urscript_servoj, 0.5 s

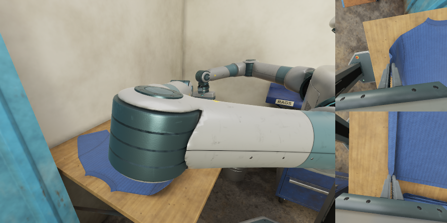R joints 90 49 -94 105 -86 89 -34, 563 -284 50, -12 0 -99, 99 -1 -12, 4. L joints 109 49 -108 126 -81 80 -16, 478 229 114, -3 0 -100, 100 -1 -3, 6. Torso joints 624. Base. Camera 253 696 538, 47 -78 -41, -86 -51 -1
servoj([1.5650, 0.8620, -1.6453, 1.8314, -1.4954, 1.5600, -0.5907]) # right
rq_move(246) # right
servoj([1.8981, 0.8518, -1.8812, 2.2002, -1.4053, 1.4028, -0.2864]) # left
rq_move(243) # left
set_torso([0.624])
set_base([0.000, 0.000, 0.0000])

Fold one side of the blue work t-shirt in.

servoj([1.5916, 0.7689, -1.6344, 1.6097, -1.3843, 1.6756, -0.7107]) # right
rq_move(255) # right
servoj([1.9335, 0.7353, -1.8402, 1.8265, -1.2706, 1.5095, -0.5444]) # left
rq_move(241) # left
set_base([0.000, 0.000, -0.0001])
